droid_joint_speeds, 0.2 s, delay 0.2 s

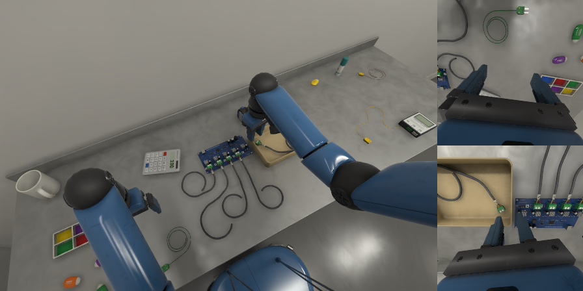R joints -4 21 79 0 -100 -7, 564 -185 939, 0 0 -100, -18 98 0, 31. L joints 7 5 109 0 -114 -7, 450 262 983, 0 0 -100, 0 100 0, 94. Torso joints 802. Base. Camera 233 93 1532, 50 -20 -84, -44 -90 -5

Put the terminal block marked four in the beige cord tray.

[-0.19, -0.01, -0.29, 0.00, 0.32, 0.45, 0.70, -0.01, 0.00, 0.00, 0.00, 0.00, 0.01, 0.00, 0.000, 0.000, 0.000, 0.00]
